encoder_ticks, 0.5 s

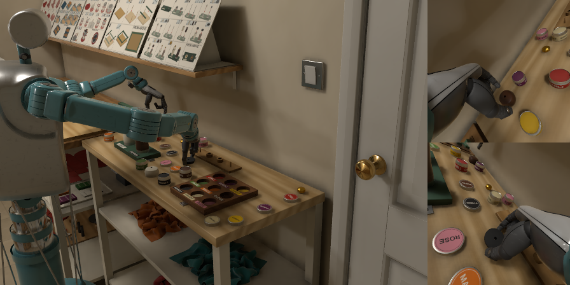R joints 82 48 -90 86 88 -39 4, 575 -192 15, -11 16 -98, 83 56 0, 31, tips 15 14 125, 15 78 125, 6 43 74. L joints 67 29 -35 64 61 -71 -9, 664 240 85, -6 -14 -99, -90 43 0, 35, tips 14 -13 124, 15 -81 126, 6 -44 74. Torso joints 265. Base. Camera -211 -1596 656, 51 79 -34, 83 -55 -4
2976,2589,1028,3023,3048,1610,2093,31,15,14,125,15,78,125,6,43,74,2808,2381,1647,2778,2745,1240,1949,35,14,-13,124,15,-81,126,6,-44,74,265,0,0,2048

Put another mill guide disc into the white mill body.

3005,2598,1035,3062,3033,1578,2138,15,15,22,124,16,70,124,6,43,69,2808,2381,1647,2778,2745,1240,1949,35,15,-13,124,15,-81,126,6,-44,73,265,0,0,2048
